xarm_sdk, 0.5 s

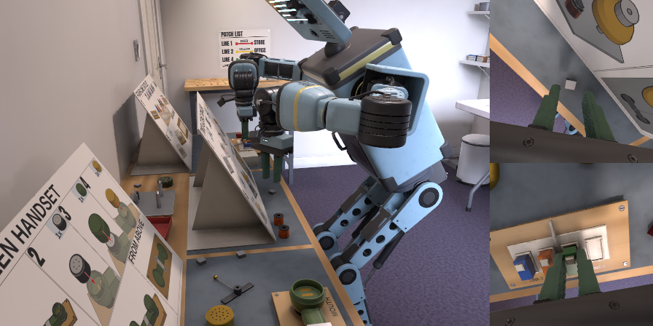R 419 -133 40, 0 0 -100, 0 -100 0, 15. L 399 304 53, 1 0 -100, 60 -80 0, 30. Base. Camera 578 1295 460, -10 -93 -34, -99 12 -3
right.set_servo_cartesian([419.2, -132.6, 40.4, 179.8, 0.3, 0.2])
right.set_gripper_position(116)
left.set_servo_cartesian([398.5, 304.3, 52.8, 179.7, -0.6, 37.1])
left.set_gripper_position(232)
base.move(0.0, 0.0, 0.0)

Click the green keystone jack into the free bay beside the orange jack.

right.set_servo_cartesian([419.3, -132.7, 33.8, 179.8, 0.3, 0.2])
right.set_gripper_position(0)
left.set_servo_cartesian([398.6, 304.2, 52.9, 179.7, -0.6, 37.1])
